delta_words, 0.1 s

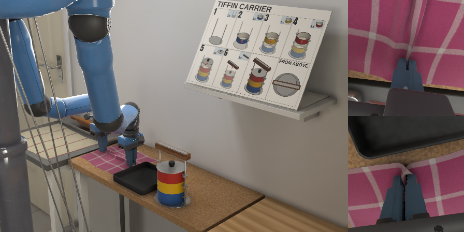R -171 860 1847, 0 100 1, -74 1 -68, 7. L -306 861 1993, 0 100 0, -73 0 -68, 2. Base. Camera 876, 0 34 94, 100 0 0

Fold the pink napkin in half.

R left 3 up 30 near 4 tipaway 0 close 2 L left 4 up 31 near 3 tipaway 0 open 3 B500500500
